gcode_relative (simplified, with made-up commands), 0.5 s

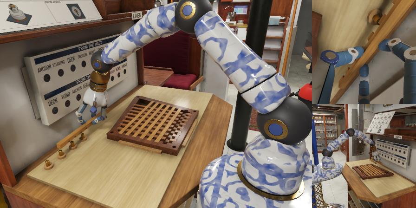R 678 -60 72, 33 0 -94, 94 1 33, 35, tips 0 -9 145, 29 18 146, -29 17 147. Base. Camera 152 517 487, 36 -83 -43, -92 -39 -2

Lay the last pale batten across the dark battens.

G91 G1 X-93.5 Y-54.1 Z4.5 A-0.7 B0.9 C-0.1 S20.1
